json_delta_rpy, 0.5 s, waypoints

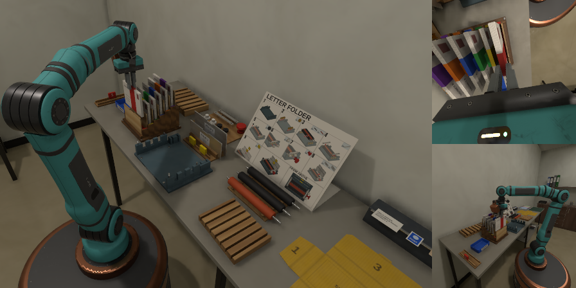R 397 263 232, 0 -1 -100, -100 8 0, 10. Camera -162 -809 802, 58 56 -59, 72 -69 6

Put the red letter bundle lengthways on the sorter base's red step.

{"arm": {"position": {"x": 2.8, "y": -0.4, "z": -59.6}, "rotation": {"roll": 0.1, "pitch": 0.0, "yaw": 0.0}, "grip": 0.00}}
